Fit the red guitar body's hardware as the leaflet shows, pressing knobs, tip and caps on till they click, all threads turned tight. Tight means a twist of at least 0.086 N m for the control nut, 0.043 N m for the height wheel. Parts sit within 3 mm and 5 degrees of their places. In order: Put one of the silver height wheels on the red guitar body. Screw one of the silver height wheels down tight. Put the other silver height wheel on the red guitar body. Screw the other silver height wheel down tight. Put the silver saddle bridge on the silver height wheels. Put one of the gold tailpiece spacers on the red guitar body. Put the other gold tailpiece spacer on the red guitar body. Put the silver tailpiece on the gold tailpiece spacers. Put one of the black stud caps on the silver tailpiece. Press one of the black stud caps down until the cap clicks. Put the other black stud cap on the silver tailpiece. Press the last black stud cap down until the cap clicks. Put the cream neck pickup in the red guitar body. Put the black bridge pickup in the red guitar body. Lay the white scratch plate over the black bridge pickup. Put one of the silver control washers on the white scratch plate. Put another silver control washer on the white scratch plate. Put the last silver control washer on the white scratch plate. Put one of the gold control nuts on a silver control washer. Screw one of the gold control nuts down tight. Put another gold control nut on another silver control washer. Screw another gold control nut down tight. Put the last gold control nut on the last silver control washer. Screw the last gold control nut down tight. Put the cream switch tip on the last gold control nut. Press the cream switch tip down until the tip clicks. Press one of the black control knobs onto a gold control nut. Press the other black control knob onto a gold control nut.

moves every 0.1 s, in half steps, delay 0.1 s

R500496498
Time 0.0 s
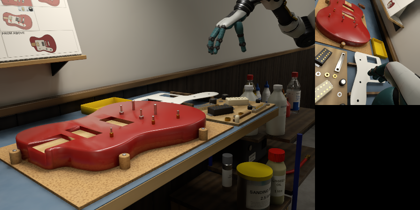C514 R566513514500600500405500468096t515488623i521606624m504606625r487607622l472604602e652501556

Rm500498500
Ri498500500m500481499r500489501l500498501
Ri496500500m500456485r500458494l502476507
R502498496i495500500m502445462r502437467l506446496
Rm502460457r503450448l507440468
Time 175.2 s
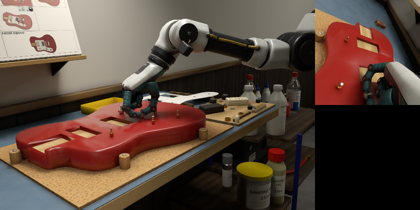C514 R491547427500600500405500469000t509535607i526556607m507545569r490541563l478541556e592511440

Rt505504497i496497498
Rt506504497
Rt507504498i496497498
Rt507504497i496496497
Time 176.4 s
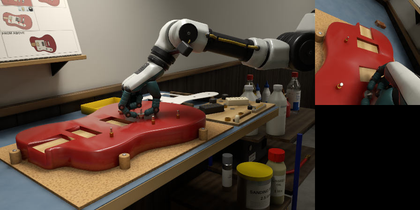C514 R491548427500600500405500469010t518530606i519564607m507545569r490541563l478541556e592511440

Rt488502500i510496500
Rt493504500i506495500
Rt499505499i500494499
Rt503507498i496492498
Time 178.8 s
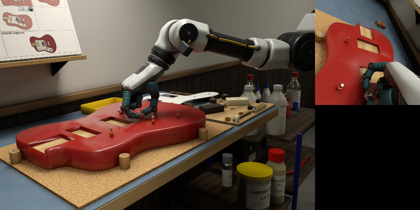C514 R491547427500600500405500469003t508533606i528558607m507545569r490541563l478541556e592511440

Rt505506499
Ri497496498
Rt505504498i496497498
Rt506504498
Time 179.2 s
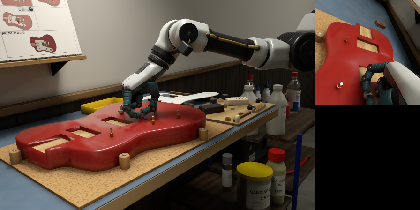C514 R491547427500600500405500469000t509535607i526556607m507545569r490541563l478541556e592511440

Rt507504498i496497498
Rt507504497i496497497
Rt507504497i495496497
Rt506505497
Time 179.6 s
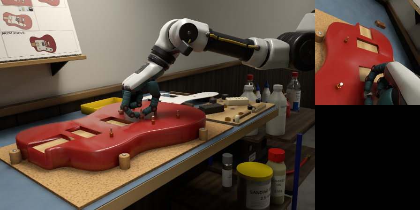C514 R491547427500600500405500469003t514534607i522559608m507545569r490541563l478541556e592511440

Ri499495497
Rt502498500i500501500
Rt502497500i500504500
Rt501497500i499505500
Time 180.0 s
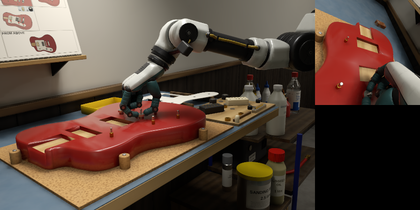C514 R491547427500600500405500469005t518532606i519560608m507545569r490541563l478541556e592511440

Rt498498500i501503500
Rt493500500i506500500
Rt489502500i510497500
Rt489503500i509496500
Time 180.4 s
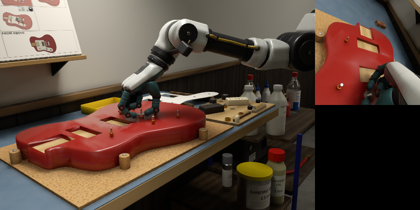C514 R491547427500600500405500469010t516530606i520564608m507545569r490541563l478541556e592511440

Rt494504499i504495499
Rt499506499i499494498
Rt503508498i496492497
Rt505506499i496494498
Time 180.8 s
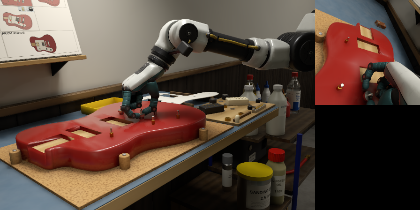C514 R491547427500600500405500469002t508534606i527557607m507545569r490541563l478541556e592511440

hold
Rt505504498i496496498
Rt505504498i496496498
Rt506504498i496496498
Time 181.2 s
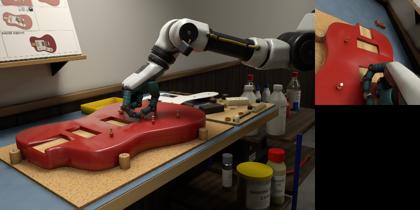C514 R491547427500600500405500469001t510535607i525557608m507545569r490541563l478541556e592511440

Rt507504497i496496497
Rt507505497i496496497
Rt506505497i497495497
Rt505505497
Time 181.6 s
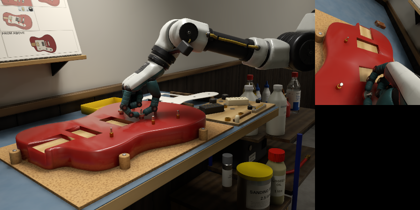C514 R491547427500600500405500469004t516533607i520560608m507545569r490541563l478541556e592511440

Rt502499500i499500500
Rt502498499i499503499
Rt501497499i499505499
Rt500498499
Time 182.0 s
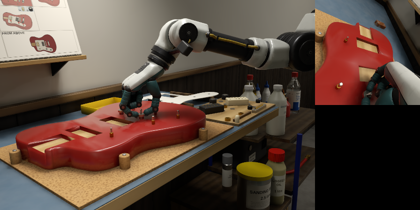C514 R491547427500600500405500469007t519531606i518561608m507545569r490541563l478541556e592511440

Rt495499500i504502500
Rt490501500i509498500
Rt488502500i511496500
Rt492503500i507495500
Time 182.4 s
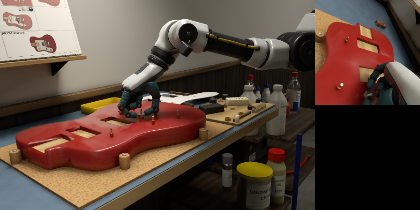C514 R491547427500600500405500469009t512530606i525563607m507545569r490541563l478541556e592511440

Rt498505500i501494500
Rt502507499i496493499
Rt504508498i495492497
Rt505506499i497495498
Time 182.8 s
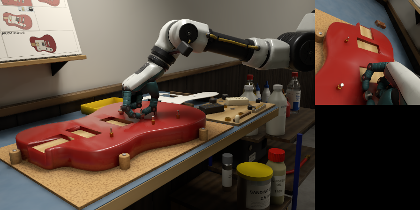C514 R491547427500600500405500469000t509535606i527556607m507545569r490541563l478541556e592511440

Ri497496498
Rt505504498i496497498
Rt506503498
Rt507504497i496497497
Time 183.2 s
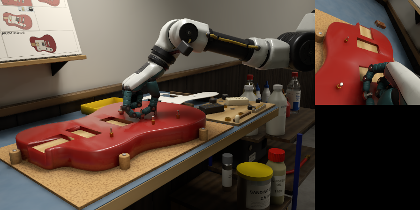C514 R491547427500600500405500469001t510535607i525557608m507545569r490541563l478541556e592511440

Ri496497497
Rt507504497i496496497
hold
Rt505505498
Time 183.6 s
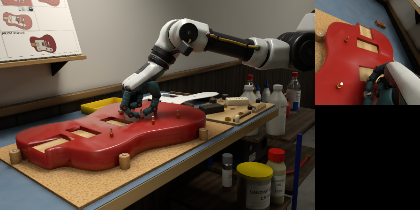C514 R491547427500600500405500469003t516534606i519560608m507545569r490541563l478541556e592511440

Rt502498500i499501500
Rt502497500i499504500
Rt501497500i499505500
Rt497498500i502503500
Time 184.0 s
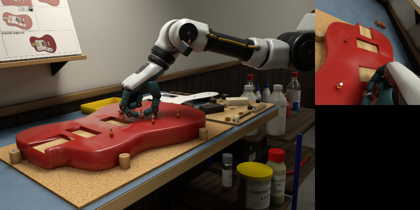C514 R491547427500600500405500469007t519531606i518562608m507545569r490541563l478541556e592511440

Rt491500500i507500500
Rt488502500i510497500
Rt490503500i509496500
Rt496504499i504495499
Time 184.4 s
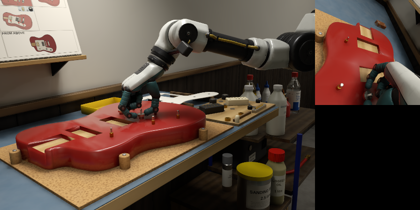C514 R491547427500600500405500469009t511530607i525563608m507545569r490541563l478541556e592511440

Rt500506499i498493498
Rt504508498i495492497
R502498500t505506499
hold
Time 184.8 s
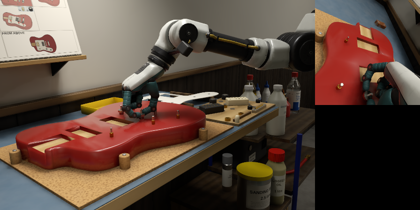C514 R491547427500600500405500469000t509535606i527556607m507545569r490541563l478541556e592511440

Rt505504498i497496498
Rt506504498i496496498
Rt506504498i495497498
Rt506504497i495496497
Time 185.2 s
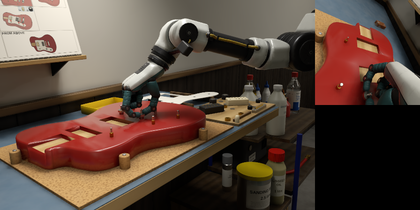C514 R491547427500600500405500469002t512534607i525558608m507545569r490541563l478541556e592511440

Rt506504497i496496497
Rt506505497
hold
Rt503498500i499500500
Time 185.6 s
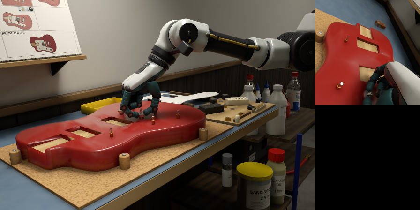C514 R491547427500600500405500469003t517534606i519559608m507545569r490541563l478541556e592511440

Ri499503500
Rt502497500i499505500
Rt499498500i501504500
Rt494499500i505501500
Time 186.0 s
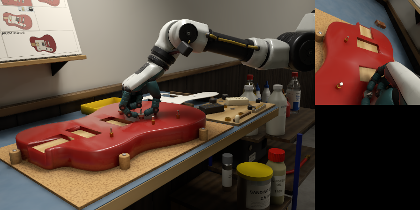C514 R491548427500600500405500469008t519531606i518563608m507545569r490541563l478541556e592511440

Rt489501500i509498500
Rt488502500i509496500
Rt493503499i506495499
Rt498505499i500494499
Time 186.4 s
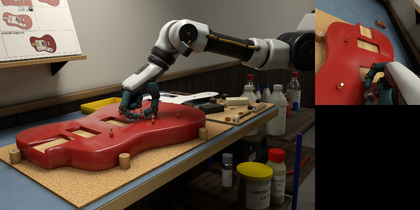C514 R491548427500600500405500469007t509531607i528561608m507545569r490541563l478541556e592511439

Rt502508499i496492498
Rt504508498i495493498
Rt505506498
Rt505504498i497497498
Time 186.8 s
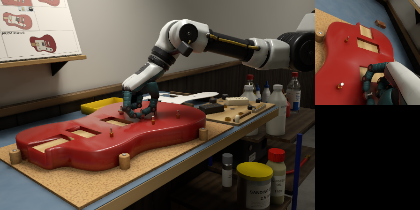C514 R491548427500600500405500469000t508535607i526556607m507545569r490541563l478541556e592511440

Rt506504498
Rt506504498i496497498
Rt506504498
Rt507504497i496496497
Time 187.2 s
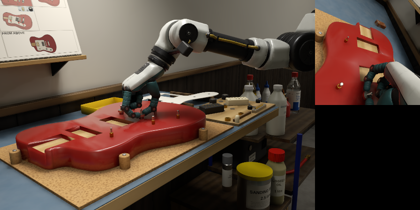C514 R491547427500600500405500469002t511534607i524557608m507545569r490541563l478541556e592511440

Rt506505497i496496497
Rt506505497
hold
Rt501503498i501496498
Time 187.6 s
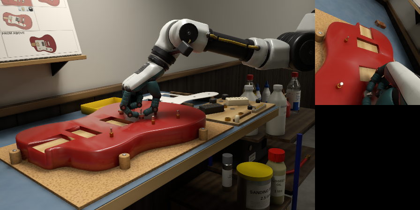C514 R491547427500600500405500469004t518533606i518560608m507545569r490541563l478541556e592511440

Rt501499499i500501499
Rt500497500i499505500
hold
Rt500498500
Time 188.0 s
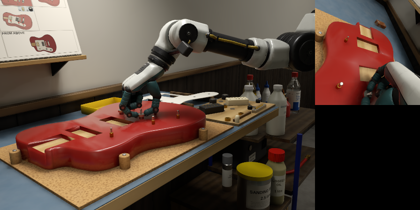C514 R491548427500600500405500469008t519531606i518563608m507545569r490541563l478541556e592511440

Ri500501500
Rt499500500
Rt500501500
Rt499499500i500501500m500499502r500500501l500500501
Rt499498500m500499505r500500502l500499503
hold
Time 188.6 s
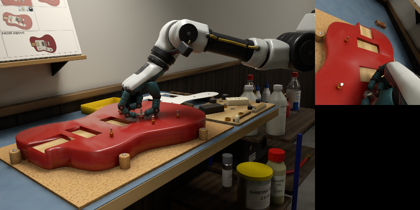C514 R491548427500600500405500469011t518529606i518565608m507544572r490541564l478540558e592511440

Rt500505500i501495500r500500503l501499502
Rt500505500
Ri501495500
Rt499498500i500495500
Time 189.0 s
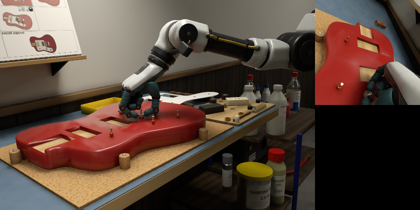C514 R491548427500600500405500469006t518532607i519561608m507544574r490541566l479539560e592511440

Rt500499499i500499499
Rt500502499i500497498m500500498r500500498l500500498
Rt501505498i501497497m500500497r500500497
Rm500500497r500500497l500500497
Rt500504498i501495498m500500497r500500497
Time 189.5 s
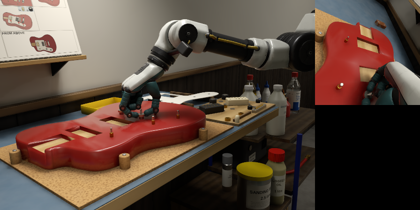C514 R491548427500600500405500469005t518532606i518560607m507544572r490540564l479539558e592511440

Rm500500497r500500497l501500498
Rm500500497r500500497l501501498
Rt500503499m500500497r500500497l501501498
Rm500500497l500500498
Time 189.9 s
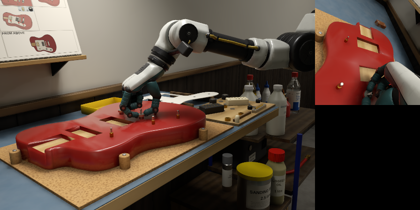C514 R491548427500600500405500469004t518533606i519560608m507544568r490540561l479540555e592511440

Rm500500497r500501497l500500498
hold
Rm500500497l500501498
Rm500501498r499501498
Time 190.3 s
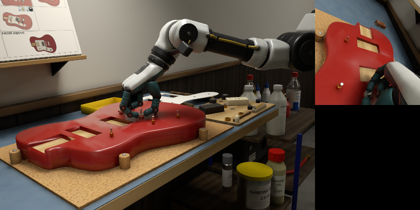C514 R491548427500600500405500469004t518533606i519560608m507544565r491541558l479540553e592511440

hold
hold
Rr500501499l500501499
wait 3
Ri500498499m500500501r500500501l500500501
Rt500498500i500504500m500500502r500499502l500499502
Ri501505500m500500503r500499503
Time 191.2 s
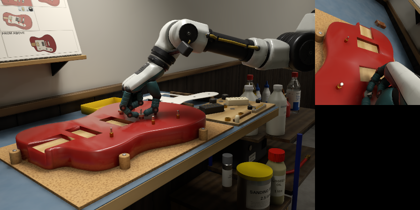C514 R491548427500600500405500469005t518533606i518560608m507545564r490542556l478542551e592511440

Rt496498500i504503500l501499502
Rt492500500i508500500m500500502r500500502
Rt489502500i509497500m500500502l501500501
Rt492503500i507496500r500500501l500500501
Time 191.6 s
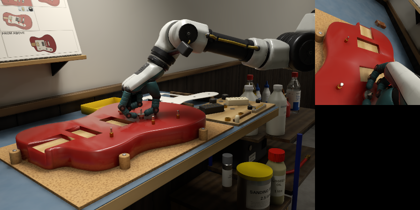C514 R491548427500600500405500469009t513530606i525563608m507545567r490541559l479541554e592511440

Rt498505499i502495499m500500502r500500501l500500501
Rt502507498i498493498l500500501
Rt504508498i495492498r500500501
Rt505506499
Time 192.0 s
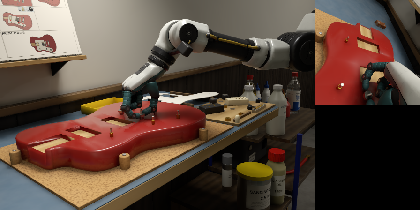C514 R491548427500600500405500469001t509535606i528556607m507545569r490541560l478541555e592511440

hold
Rt505504498i497496498m500500501r500500501
Rt506504497i496497497l501500501
Rt506505497i495497497
